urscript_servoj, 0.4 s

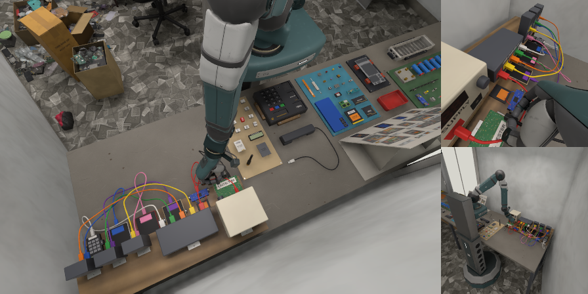R joints 48 46 134 -24 53, 354 -269 921, 36 33 -88, -1 -93 -35, 0, tips 20 36 107, 18 56 109, 6 45 63. Torso joints 800. Base. Camera 520 -355 1690, -33 18 -93, 40 92 3
servoj([0.8307, 0.8000, 2.3351, -0.4141, 0.9309])
rq_move(255)
set_thumb([0.020, 0.036, 0.107])
set_index([0.018, 0.056, 0.109])
set_middle([0.006, 0.045, 0.063])
set_torso([0.800])
set_base([0.000, 0.000, 0.0000])

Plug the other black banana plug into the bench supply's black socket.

servoj([0.7767, 0.8378, 2.2764, -0.4166, 0.9810])
set_thumb([0.021, 0.060, 0.091])
set_index([0.024, 0.034, 0.092])
set_middle([0.007, 0.045, 0.063])
set_base([0.000, 0.000, 0.0001])
